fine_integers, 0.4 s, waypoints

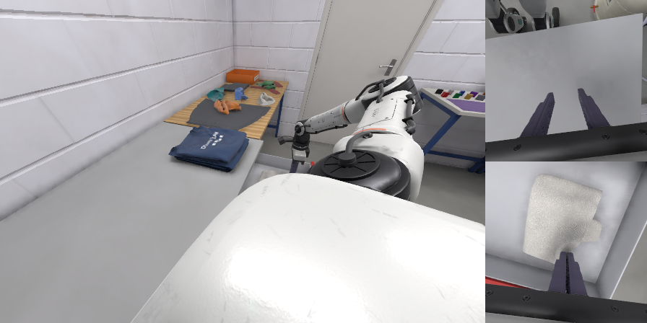R 162 -704 765, 0 1 -100, 28 -96 -1, 3. L 399 286 969, 0 0 -100, -14 99 0, 50. Base. Head -62 40. Camera 110 -75 1337, 36 -68 -64, -88 -47 0
16247,-70435,76483,-30965,-4503,41,269,39908,28563,96933,2205,-31326,-22,4974,0,0,0,-10830,6998

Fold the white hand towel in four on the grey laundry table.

16467,-70218,78035,-31028,-4937,44,150,39915,28563,96920,2203,-31326,-17,4974,-4,9,4,-10827,6998
